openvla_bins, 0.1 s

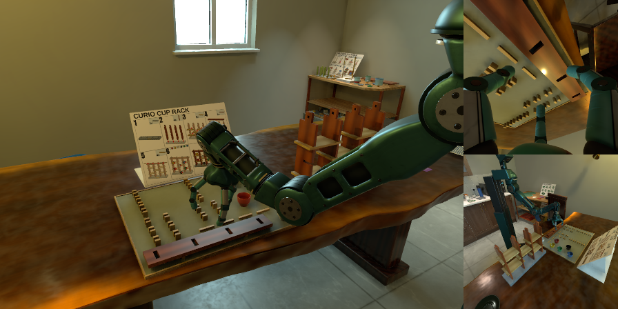R -52 161 910, -21 92 32, -63 13 -77, 98, tips 0 -57 153, 50 29 153, -49 28 153. Base. Camera 605, 2 -92 -39

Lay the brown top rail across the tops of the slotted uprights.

126 129 125 133 125 116 170 128 128 128 128 128 128 128 128 128 128 128 128
